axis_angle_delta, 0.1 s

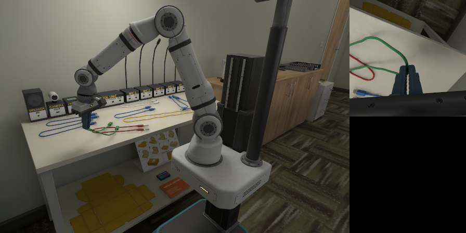R 432 -355 907, 8 -16 -98, 89 46 0, 4. Base. Camera 662 507 1301, -60 -70 -38, -77 63 3

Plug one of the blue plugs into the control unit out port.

position: 1.1 1.1 -4.6; rotation: 0.28 -0.96 0.03 0.2; gripper: 0.0
base: 0.0 0.0 0.0
